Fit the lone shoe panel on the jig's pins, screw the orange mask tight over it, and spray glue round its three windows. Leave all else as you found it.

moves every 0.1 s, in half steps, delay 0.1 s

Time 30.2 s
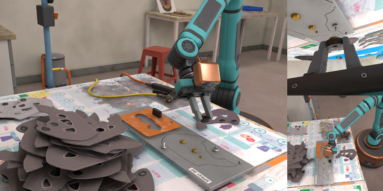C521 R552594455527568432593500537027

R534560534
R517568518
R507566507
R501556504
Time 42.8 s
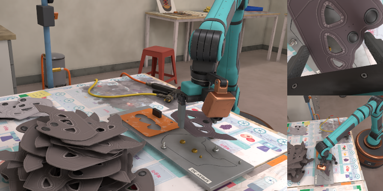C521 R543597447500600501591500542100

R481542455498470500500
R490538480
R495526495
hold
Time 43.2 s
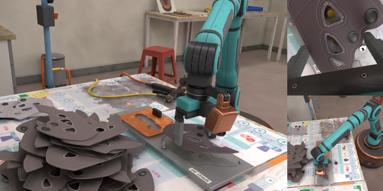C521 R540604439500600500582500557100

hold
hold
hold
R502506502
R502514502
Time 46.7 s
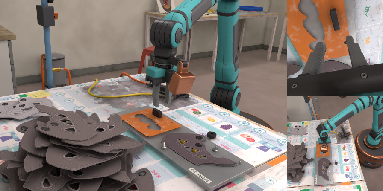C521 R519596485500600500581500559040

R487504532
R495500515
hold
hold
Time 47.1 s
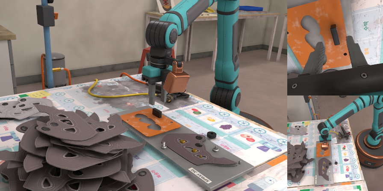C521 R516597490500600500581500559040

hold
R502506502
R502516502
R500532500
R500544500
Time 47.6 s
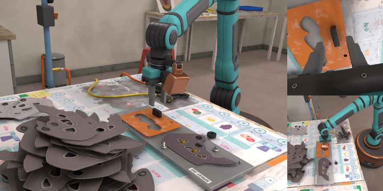C521 R516599491500600500581500559040

R502544500
R502538502
R502528502
R502522502
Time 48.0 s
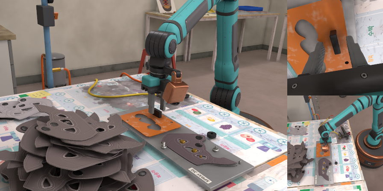C521 R516606490500600500581500559040

R500514500
hold
hold
R502498502
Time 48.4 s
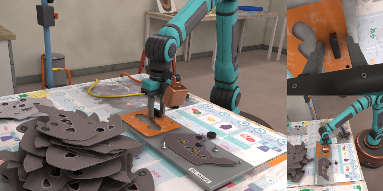C521 R516608490500600500581500559040

R502498502500500500460
hold
hold
hold
hold
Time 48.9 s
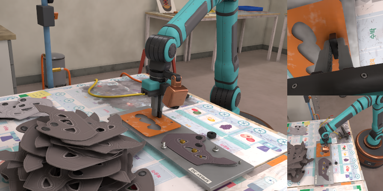C521 R516609491500600500581500559011

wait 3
R500484500
R502470500
R503442496500506500500
R508426489500518502500
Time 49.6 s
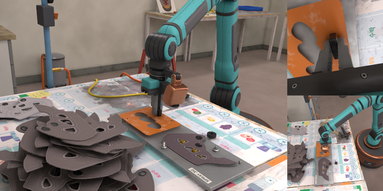C521 R516606490500600500581500559011

R518434473500544502500
R525456456500570502500
R534476444500590500500
R535486438498598500500
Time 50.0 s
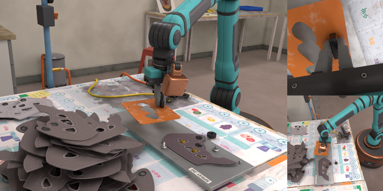C521 R519597486499600501593500536011

R537488438498600500500
R535490438498600502500
R534490435498600502500
R530492435498600502500
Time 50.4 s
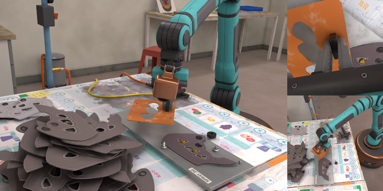C521 R525596475500600501598500480011

R524496433500600500500
R516498432500602500500
R513500429500600500500
R509500428500600500500
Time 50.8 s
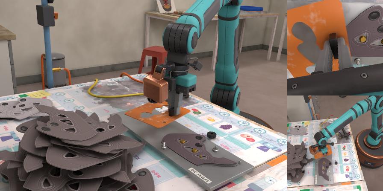C521 R528595464500600501572500430011

R507500428498600502500
R507502428498600502500
R506502430500602502500
R504502429500602500500
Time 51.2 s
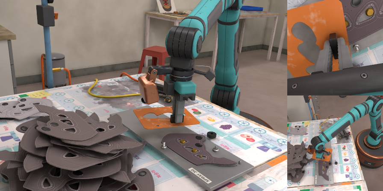C521 R530596452500600500523500403011

R505500427500602500500
R505502427500600500500
R507502428500600500500
R506502430500600500500
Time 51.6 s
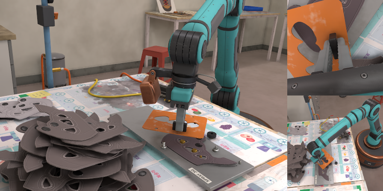C521 R530597440500600500466500406011

R505504434500594500500
R504508442498584500500
R504518460498558500500
R502522480500532500500
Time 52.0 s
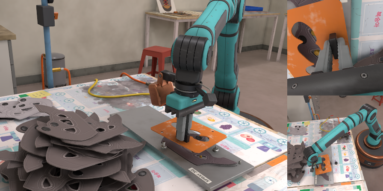C521 R531598430500600500424500435011

R501518494500514500500
hold
R500502502
hold
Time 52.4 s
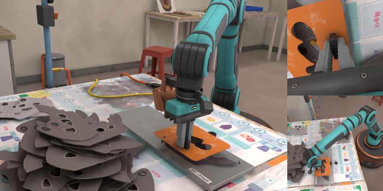C521 R532601428500600500418500442011

hold
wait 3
R497494504
hold
hold
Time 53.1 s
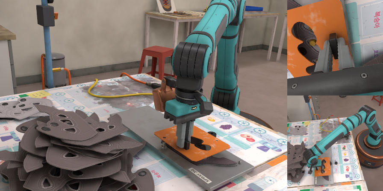C521 R531602428500600500418500442011

R500496502
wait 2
R500504502
R502510500
R502516500
R502516500
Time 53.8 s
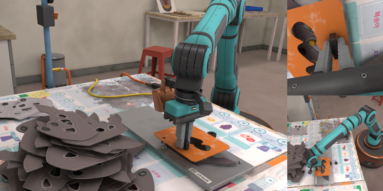C521 R531602428500600500418500442011

R500514502
R500514502
R500514502
R500512502
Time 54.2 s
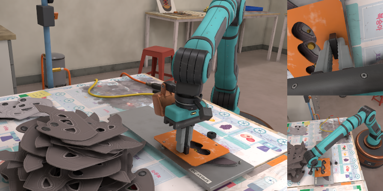C521 R532605427500600500418500442011

R500510502
R500506502
R500504502
hold
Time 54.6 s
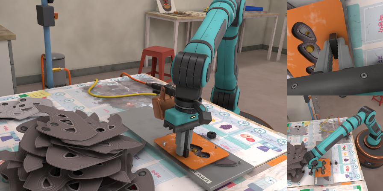C521 R532608427500600500418500442011

hold
R500500502500500500529
hold
hold
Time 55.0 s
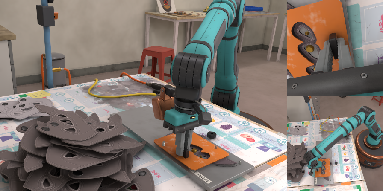C521 R532608427500600500418500442017

hold
R499494504
R500484502
R500468502500498500510
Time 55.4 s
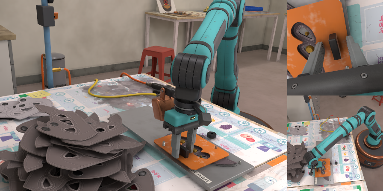C521 R532608428500600500418500442040

R503444505500490500500
R506428509500474500500
R511436517500448500500
R516456524500420500500
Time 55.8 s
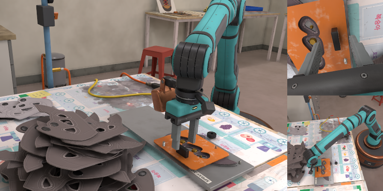C521 R532600428500600501423500436050

R519476528500402500500
R522486531500394500500
R522488531500392500500
R522488531498392500500
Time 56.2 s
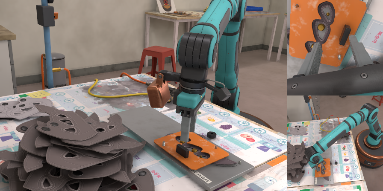C521 R535596432500600501467501406050

R522488531500390500500
R522490531500390500500
R522490531500390500500
R522492531500392500500
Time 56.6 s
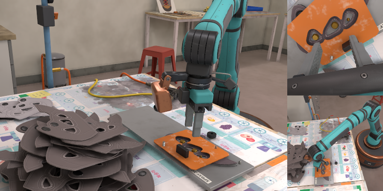C521 R539595437499600500528501404050

R522494531500392498500
R522492531500390498500
R522494531500390498500
R522494531500390500500
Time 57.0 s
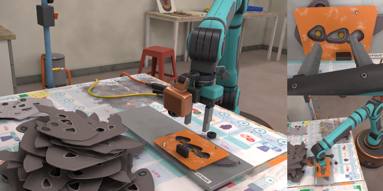C521 R542594442500600501578501438050

R522494531500392500500
R522496531500392500500
R522498531500390498500
R522498531500390498500
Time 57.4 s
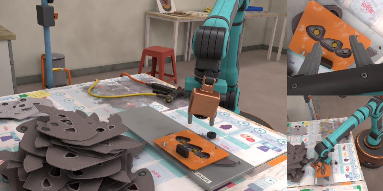C521 R546594446499600501600501494050

R522498531500390498500
R522500531500392500500
R520500531500392500500
R522502533500392500500
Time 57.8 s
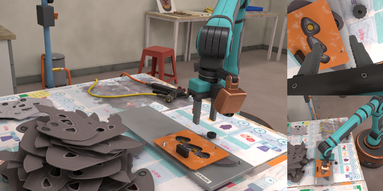C521 R549594451499600500585500553050

R522502531500390498500
R522504531500390498500
R522502531500390498500
R522504531500390500500
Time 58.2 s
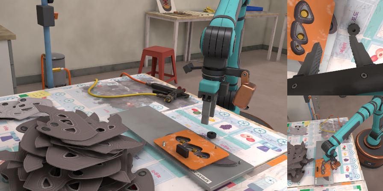C521 R553595456500600500538500592050

R522504531500390500500
R522506531500392500500
R520504531500394500500
R521506529502398498500
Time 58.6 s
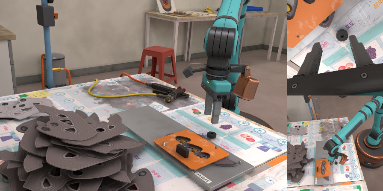C521 R557596460499600500478500597050

R516504524502416500500
R512502519500438500500
R508500512500464500500
hold
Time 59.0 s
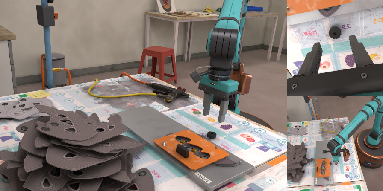C521 R559597464500600500437500578050

hold
R500498502
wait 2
R500508502
R500522502
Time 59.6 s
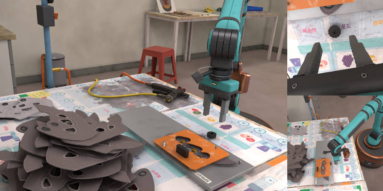C521 R559597464500600500434500575050

R500546500
R500564500
R500566500
R500556502
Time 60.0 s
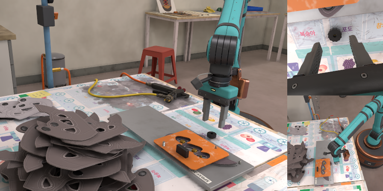C521 R559604464500600500434499575050

R500542502
R500530502
R500518502
hold
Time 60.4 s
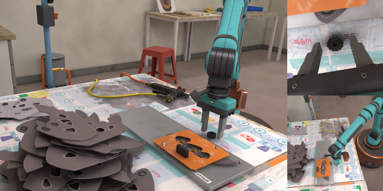C521 R559612464500600500434500575050

hold
hold
R500498502500500500460
R500496502500500500460
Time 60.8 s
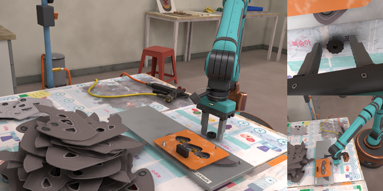C521 R559613464500600500434500575050

R500496502500500500460
R500496502500500500471
hold
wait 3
R500486502
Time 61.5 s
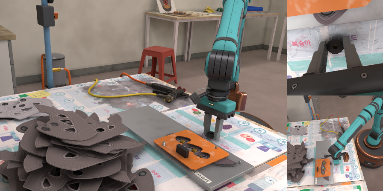C521 R559613464500600500434499575029

R500472502
R500448502
R496426499
R478418489
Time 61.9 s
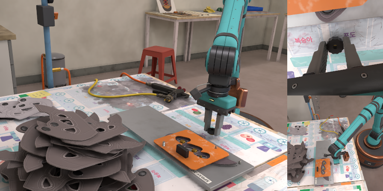C521 R559609464500600500434499575029

R454422474500498500500
R423442456500496500500
R400464441500492500500
R385482431500492500500
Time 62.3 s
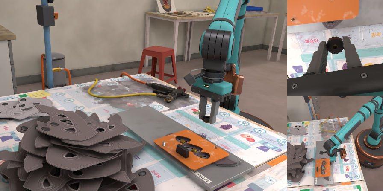C521 R551597459500600501433500574029

R380492428500492500500
R380500428498492500500
R383506433498492502500
R400514443
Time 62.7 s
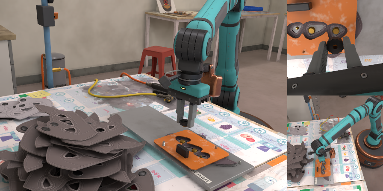C521 R533596447501600501429500571029

R419522455500496502500
R451528471
R474528487
R491520496
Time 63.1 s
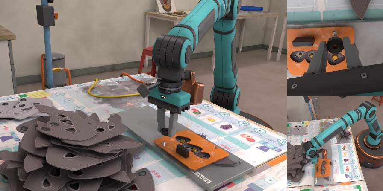C521 R520600439500600501428500569029

hold
hold
hold
hold
R500504502
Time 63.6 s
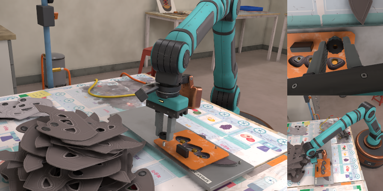C521 R519602439500600501428499569029

R500512502
R500516502
R500518502
R500514502
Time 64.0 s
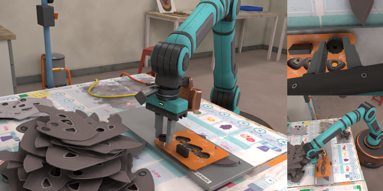C521 R519605439500600501428499569029

R500512502
hold
hold
R500500502
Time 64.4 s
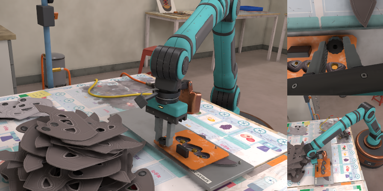C521 R519607439500600501428500569029

hold
hold
R500498502498526500500
R500498502498556500500
R500498502500592500500
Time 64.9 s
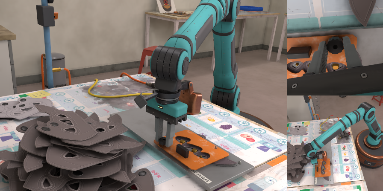C521 R519607439500600500432500574029

R500498502500616502500
R500498502500632502500
R500498500500638502500
R500498500500640502500
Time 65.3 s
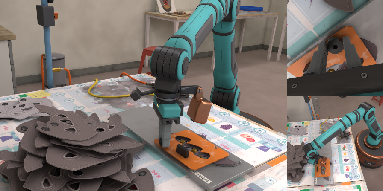C521 R519607439500600501490499599029

R500498500500642502500
R500498500500642502500
R500498500498642502500
R500498500498642502500
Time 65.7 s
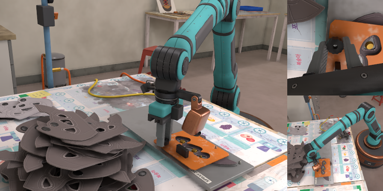C521 R519607439500600501564499577029

R500498500500642502500
R498498500500642502500
R498498500500642502500
R498496500500642502500
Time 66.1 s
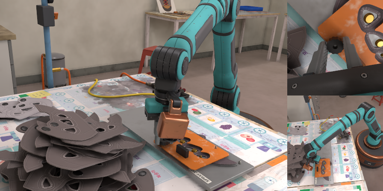C521 R520607439500600501600499508029

R498496500500644502500
R498496500500644502500
R498496500500642502500
R498496500500642502500
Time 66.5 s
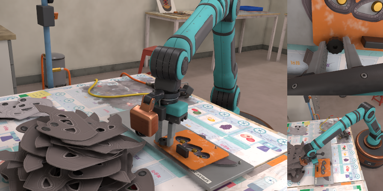C521 R520607439501600500575500433029

R498496500500642502500
R498496500502642502500
R498496500502642502500
R498496500502642502500
